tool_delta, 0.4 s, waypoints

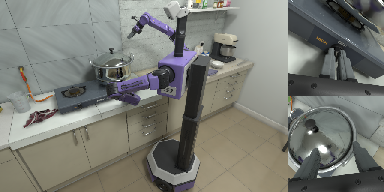R -128 284 1524, -67 72 18, 26 0 97, 70. L -183 739 1261, -48 24 84, 75 -39 54, 11. Base. Camera 779, -1 52 86, 100 1 0

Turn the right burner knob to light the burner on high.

R500500500501501499500 L500500500501502429498 B500500500
